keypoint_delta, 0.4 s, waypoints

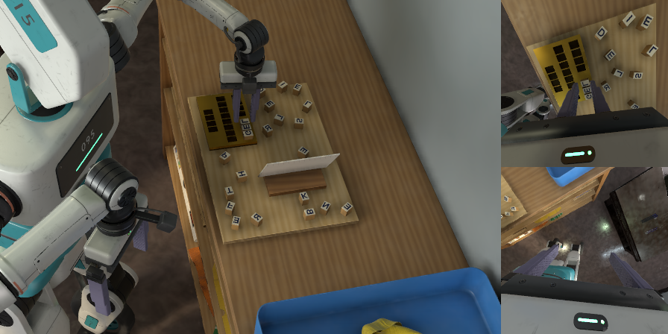R -142 1197 705, 0 100 0, -37 0 -93, 128. L 80 1445 1311, 0 100 0, 100 0 9, 29. Base. Camera 1507, 5 78 62, 100 -7 0

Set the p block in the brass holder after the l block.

L489495472492501469507501532 B500500500
